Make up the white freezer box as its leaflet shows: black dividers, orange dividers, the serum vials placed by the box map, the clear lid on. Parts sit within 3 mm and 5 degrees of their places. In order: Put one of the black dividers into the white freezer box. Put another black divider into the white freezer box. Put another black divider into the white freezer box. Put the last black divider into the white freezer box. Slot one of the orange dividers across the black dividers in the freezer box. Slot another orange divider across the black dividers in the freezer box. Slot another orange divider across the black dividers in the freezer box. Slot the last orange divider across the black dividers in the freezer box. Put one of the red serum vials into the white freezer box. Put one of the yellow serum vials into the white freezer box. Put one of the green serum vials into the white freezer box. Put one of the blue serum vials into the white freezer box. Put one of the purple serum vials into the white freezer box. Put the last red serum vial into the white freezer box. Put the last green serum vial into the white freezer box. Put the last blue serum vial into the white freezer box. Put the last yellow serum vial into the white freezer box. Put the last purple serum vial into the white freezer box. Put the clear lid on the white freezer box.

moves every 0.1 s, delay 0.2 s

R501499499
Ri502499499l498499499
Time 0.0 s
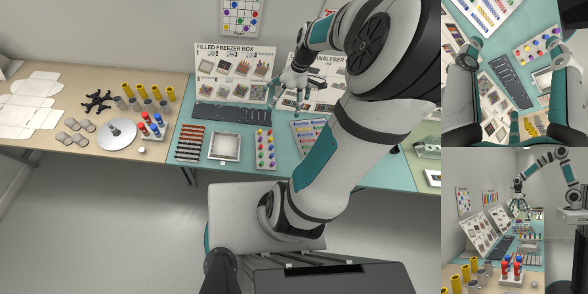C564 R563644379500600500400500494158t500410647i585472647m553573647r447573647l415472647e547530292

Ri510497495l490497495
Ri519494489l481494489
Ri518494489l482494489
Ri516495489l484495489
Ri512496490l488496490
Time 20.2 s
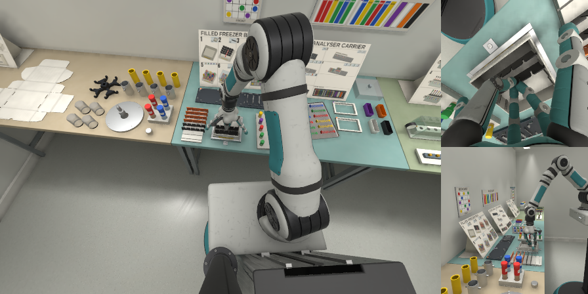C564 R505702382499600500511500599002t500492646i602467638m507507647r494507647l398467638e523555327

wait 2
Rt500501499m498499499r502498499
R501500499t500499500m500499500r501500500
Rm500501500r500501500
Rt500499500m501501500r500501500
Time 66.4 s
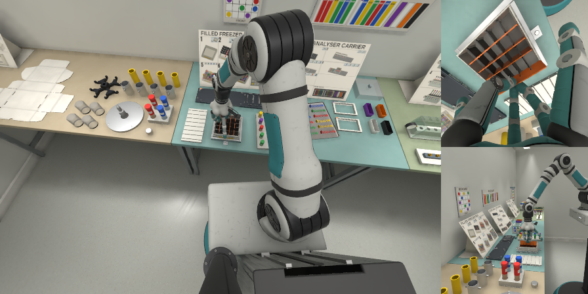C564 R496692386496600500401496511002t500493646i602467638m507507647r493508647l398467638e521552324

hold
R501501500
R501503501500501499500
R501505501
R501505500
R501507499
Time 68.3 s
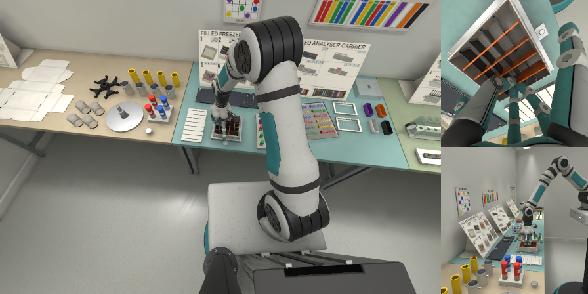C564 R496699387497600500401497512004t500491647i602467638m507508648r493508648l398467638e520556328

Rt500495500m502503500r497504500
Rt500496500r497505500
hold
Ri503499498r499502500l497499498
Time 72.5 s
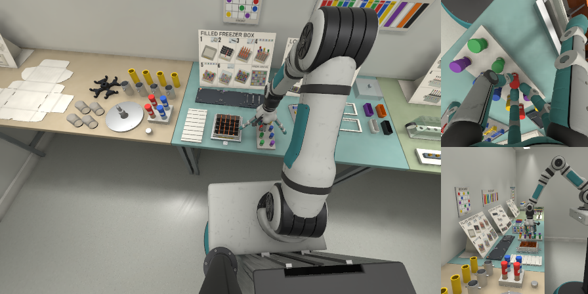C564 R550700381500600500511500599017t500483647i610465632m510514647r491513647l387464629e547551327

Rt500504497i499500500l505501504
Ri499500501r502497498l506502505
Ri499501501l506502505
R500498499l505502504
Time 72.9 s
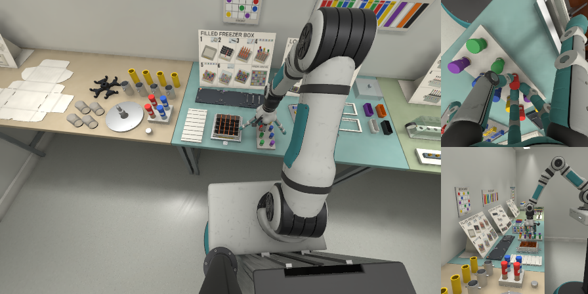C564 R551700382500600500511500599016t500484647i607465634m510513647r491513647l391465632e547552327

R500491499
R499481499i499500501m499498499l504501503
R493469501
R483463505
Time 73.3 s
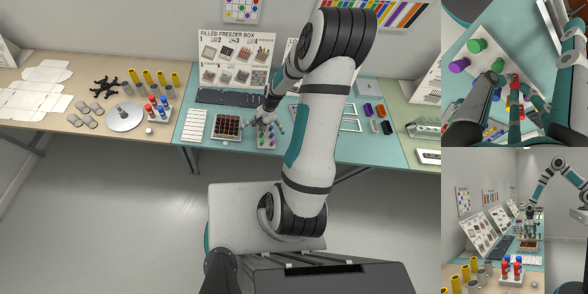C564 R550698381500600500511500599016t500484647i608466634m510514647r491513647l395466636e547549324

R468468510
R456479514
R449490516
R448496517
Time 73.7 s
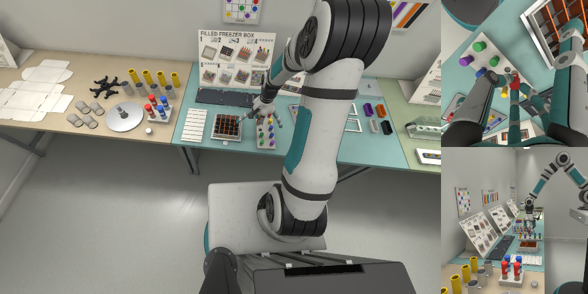C564 R540685385500600500511500599016t500484647i606466635m510513647r491513647l398467638e540544319

R448499516
R448499516
R449499516
R451500516
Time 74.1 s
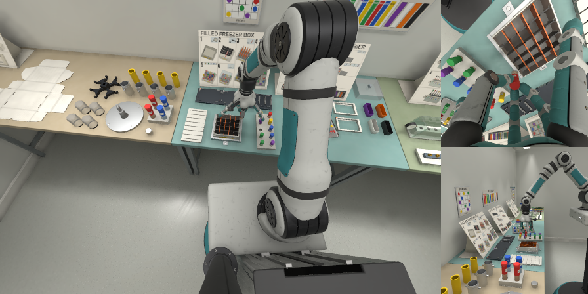C564 R518683392500600500511500599016t500484647i606466635m510513647r491513647l398467638e530548322

R458503514
R467507510
R482510505
R494510501
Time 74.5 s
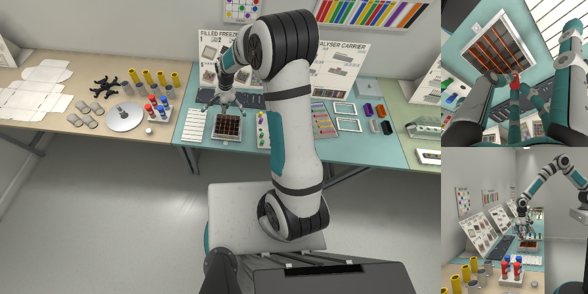C564 R496685399500600500511500599016t500484647i606466635m510513647r491513647l398467638e522555327

R500505500
hold
hold
hold
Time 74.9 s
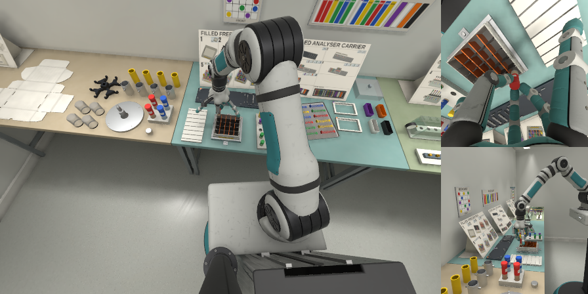C564 R494688399500600500511500599016t500484647i606466635m510513647r491513647l398467638e520557328

hold
hold
R502499499
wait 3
R501501499501500499500
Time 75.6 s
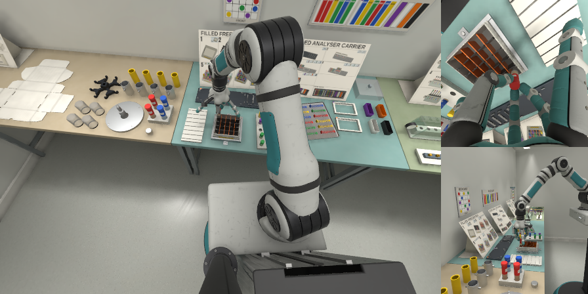C564 R495688399500600500511500599016t500484647i606466635m510513647r491513647l398467638e520557328

R501505499
R501508498
R502511499
R502514499
R501516499
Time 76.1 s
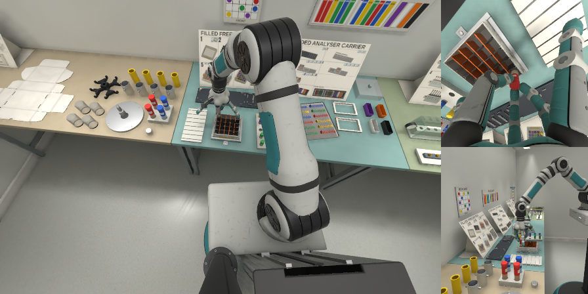C564 R495692399501600501511499599016t500484647i606466635m510513647r491513647l398467638e520558329

R501513499
R501509499t500503499r501497499
R501505499t500501500m500499500r500499500
R501502500t500499500m500501500r500501500
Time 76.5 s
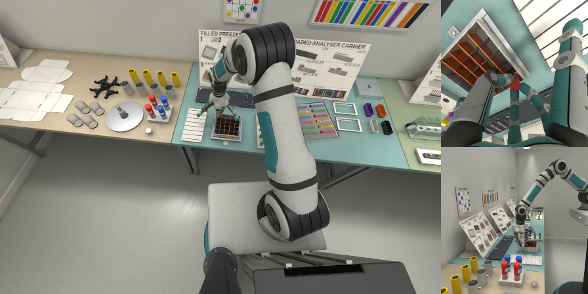C564 R495698399501600500511499599016t500484647i606466635m510513647r491513647l398467638e519562332

Rm501501500r500501500
Rt500499500r499501500
Rt500499500m501501500r499501500
Rt500498500m501502500r499502500
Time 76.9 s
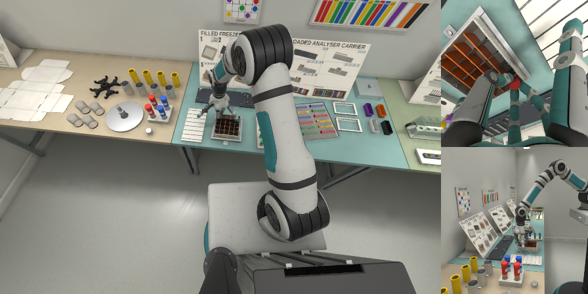C564 R495699399501600501511499599019t500482647i606466635m510514647r491514647l398467638e519562332

hold
Ri503499497m500501500r499502500l495498496
Ri505498496r499501499l492498494
Rl492497493
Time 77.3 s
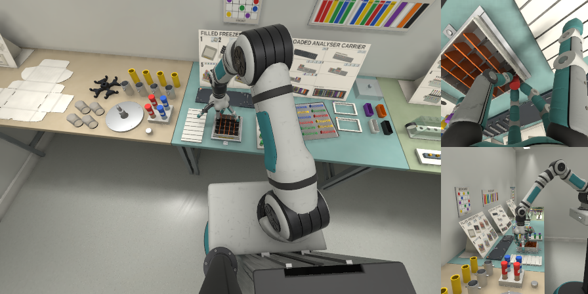C564 R495699399501600501511499599023t500481647i607465635m511516647r489516647l397466637e519562332

R501498499m501500500l494498495
R501492499t500498500i504499497m502501500r498502500l496499497
R504485499
R517481500l499500499
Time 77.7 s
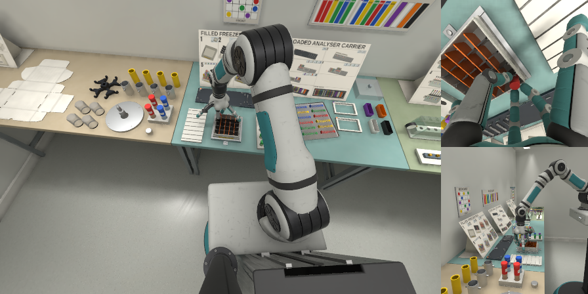C564 R495698399501600501511499599023t500480647i610464631m511516647r489516646l389464631e519562332

R533483501m500501500
R545489502
R550495503i502499498l497499497
R551498502
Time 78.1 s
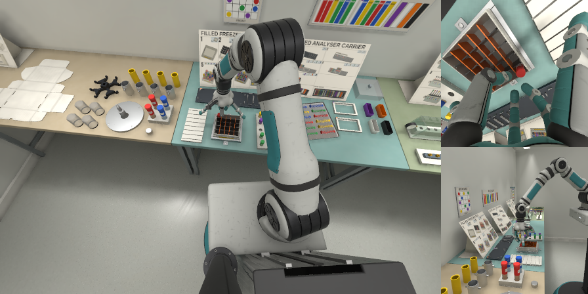C564 R507691400500600501511499599027t500479647i611464631m513517647r487518647l390464632e526557330

R551499502l496499496
R551499503l497499497
R551499503
R550500503500500500500
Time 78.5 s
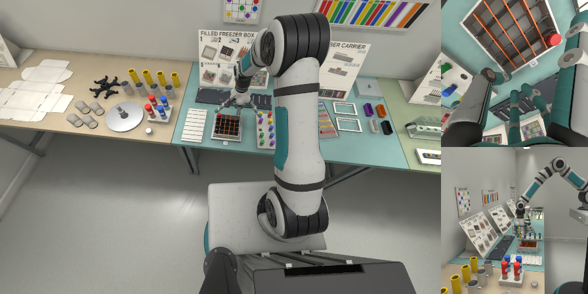C564 R525691402500600501511499599027t500479647i613463629m512517647r487518647l389464631e536555330

R548501502
R540504502
R530508501
R516510500500500500500
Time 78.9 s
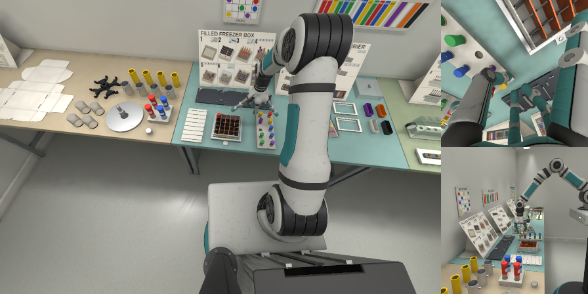C564 R547692404500600500511500599027t500479647i613463629m512517647r487518647l388464630e545556332

R506509500
hold
R500501498
hold
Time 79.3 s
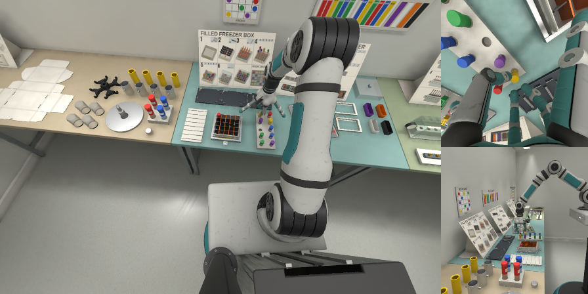C564 R552696404499600500511500599027t500479647i613463629m512517647r487518647l388464630e547559334

hold
hold
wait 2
R500499499
hold
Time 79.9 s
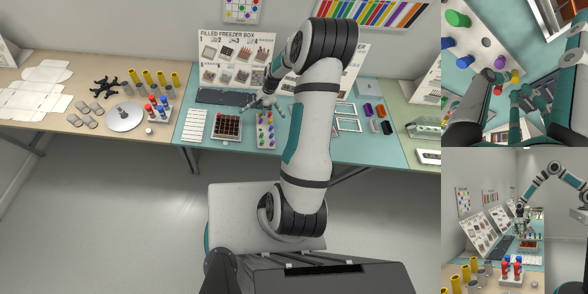C564 R552696404500600500511500599027t500479647i613463629m512517647r487518647l388464630e547559334

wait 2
R500505499t500504500m498497500r502497500l499499499
R500510499t500506500m497496500r503496500
R500511499t500506500m497496500r503496500
R501508500t500506500m497495500r503495500l499500499
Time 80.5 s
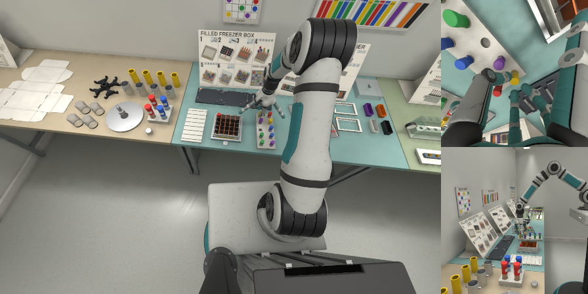C564 R551698404500600500511500599022t500482647i613463629m511516647r488516647l388463630e547560335

R501504499m497495500r503495500
Rt500503499m499499499r501498499
Rt500505496i498501502m498498497r502497497l501500501
Rt500505496i496502504m498498497l502501502
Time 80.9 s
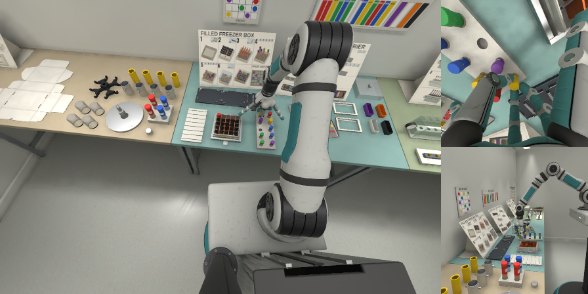C564 R551700404500600500511500599016t500484648i613463629m510513648r490514648l388464630e547561336

Ri495502504l503501503
Rt500504498i496501504l503501503
R500498499
R500491499i495501504l502501502
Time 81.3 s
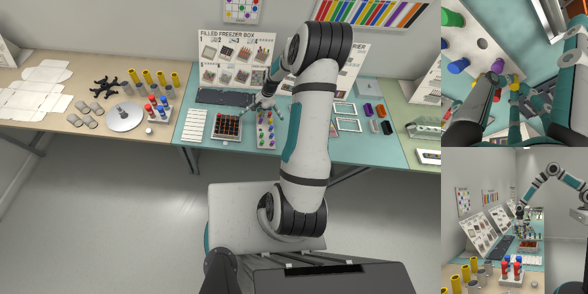C564 R551701404500600500511500599016t500485647i608465633m509513646r490514647l391465633e547561336

R499482499i497501503
R493470498
R484463497
R469468495
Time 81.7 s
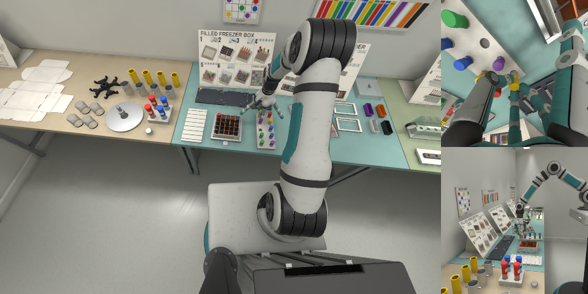C564 R550694403500600500511500599017t500485647i605466636m509513646r490514647l393465635e546557332

R456479493i501500499
R449489493
R447495493
R447498493i498501501
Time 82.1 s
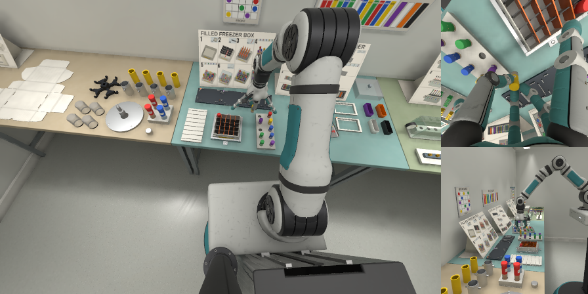C564 R530684401500600501511499599017t500485647i606466635m509513646r490514647l393466635e538551327

R450500493
R458504493i497501502
R467507494
R482509497
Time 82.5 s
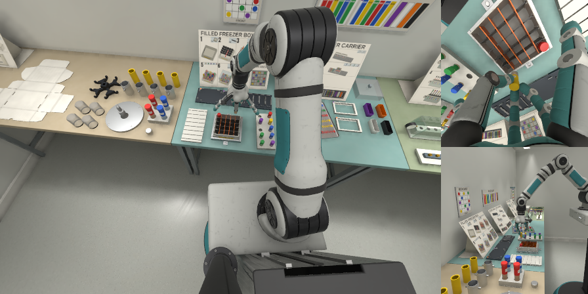C564 R510685398500600500511500599017t500485647i603467637m509513646r490514647l393466635e529552326

R494509499
R500506499
R501501499
hold
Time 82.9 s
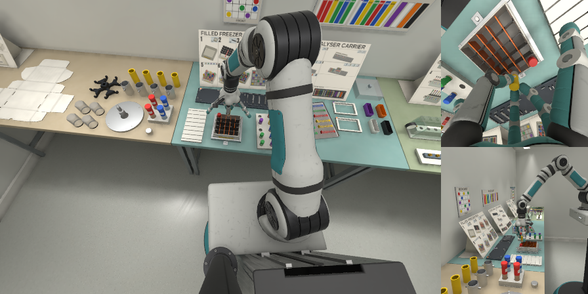C564 R507688398500600500511500599017t500485647i603467637m509513646r490514647l393466635e526554327

hold
hold
hold
R502499499
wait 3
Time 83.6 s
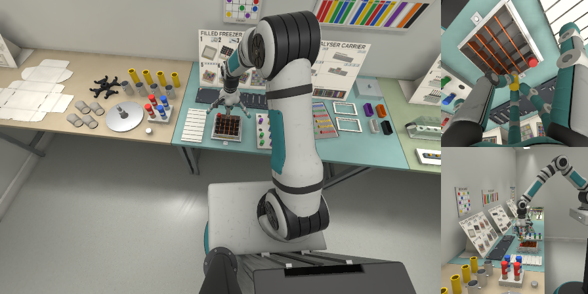C564 R507688398500600500511500599017t500485647i603467637m509513646r490514647l393466635e526554327

R501502499
R500505499
R500509499
R501511499
R501514499
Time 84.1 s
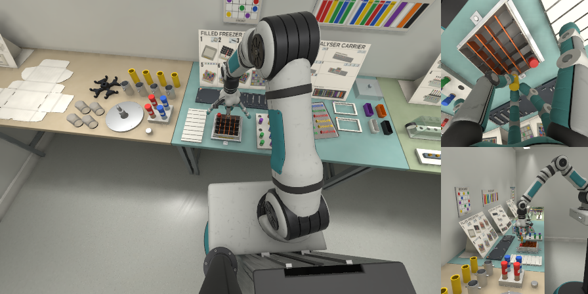C564 R507690398500600500511500599017t500485647i603467637m509513646r490514647l393466635e526555328

R501516499500500500500
R501514499
R501509499t500503499i499500501m499498499r502497499
R501505499t500501500i499500500m500499500r501499500
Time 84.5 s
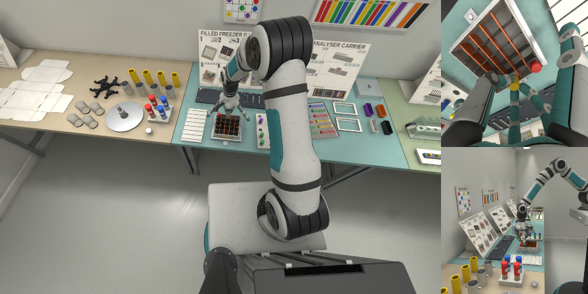C564 R507697398500600500511500599017t500485647i603467637m509513646r490514647l393466635e525559331

R501502499t500499500i500500499m500501500r500501500
Ri501500500m500501500r499501500
R501500499m501501500
Rt500499500m501501500r499501500
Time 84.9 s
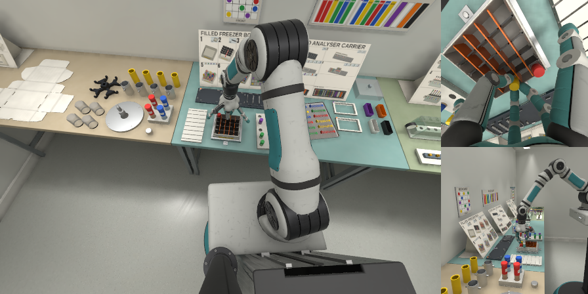C564 R507699398500600500511500599018t500484647i602467638m510514647r490515647l393466635e525560332

Rt500498500i499500500m501502500r499501500
Ri499500500m501501500
Rt500498500i500500499l498499498
Ri504499497l496499496
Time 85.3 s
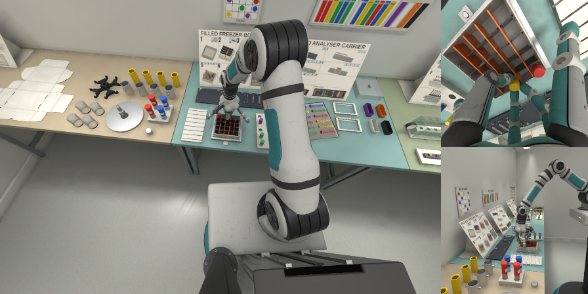C564 R507699398500600500511500599021t500482647i602467638m511515647r489516647l393466635e525560332

Ri513496489l496498496
R501498499t500499500m501501500
R501491499t500498500m501502500r499501500l497499498
R504484497i506498495
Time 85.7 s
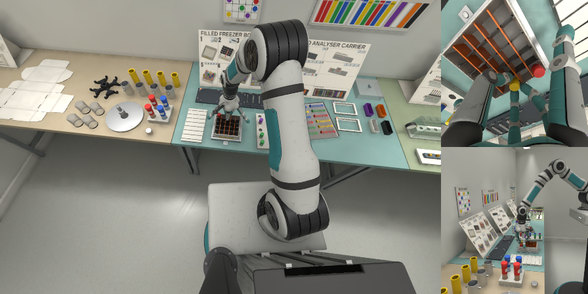C564 R507699398500600500511500599023t500481647i604466637m511515647r488516647l393465634e525560332

R517481488i505498495l496499496
R532483479i503499497l496499496
R542489473i504499496
R546495471
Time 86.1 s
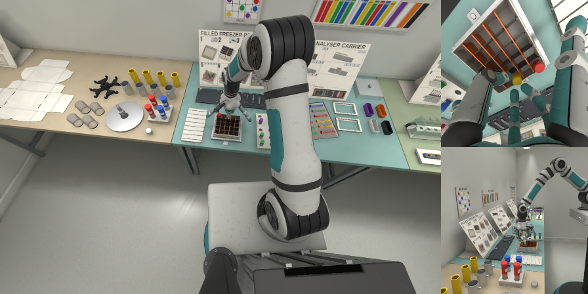C564 R512693395500600500511500599026t500479647i610464632m512517647r488517647l390464632e529553327

R546499470i504499496
R546499470
R546500470i504498496
R544500471
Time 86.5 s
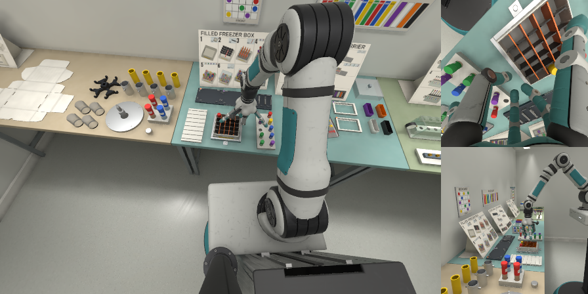C564 R530691383499600500511500599026t500479647i610465632m512517647r488517647l387464629e538546321

R537504475
R529508481i502499498
R517510489i501500499
R507509496
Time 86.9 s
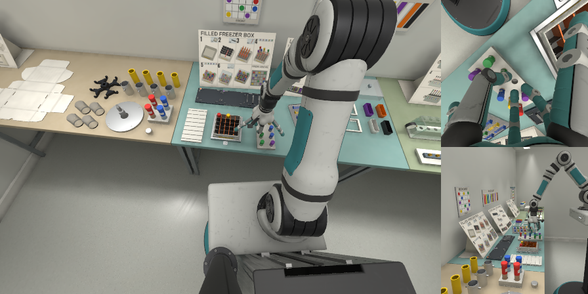C564 R547692372499600500511500599026t500479647i612463630m512517647r488517647l387464629e546544318

R501506498
hold
hold
hold
